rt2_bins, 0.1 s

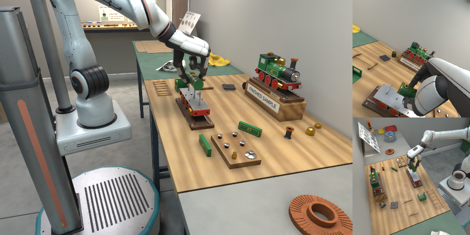R 392 -255 994, 20 11 -97, 96 -22 17, 16, tips 22 41 176, 21 91 178, 9 64 89, -14 60 80, -31 59 72. Base. Camera -11 -928 1260, 39 78 -48, 90 -44 1

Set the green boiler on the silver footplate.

0 128 128 126 127 128 128 255 128 128 128 128 128 128 128 128 128 128 128 128 128 128 128 128 128 128
